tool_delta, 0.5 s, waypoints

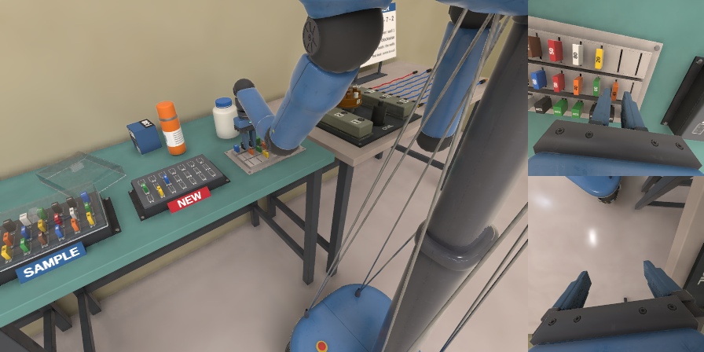R 674 567 1002, 0 100 0, -74 0 67, 94. L -91 549 957, 0 100 0, -83 0 -56, 22. Base. Camera 614, -4 60 80, 100 6 0

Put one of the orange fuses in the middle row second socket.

R500500500 L499500528500501499500 B500500500
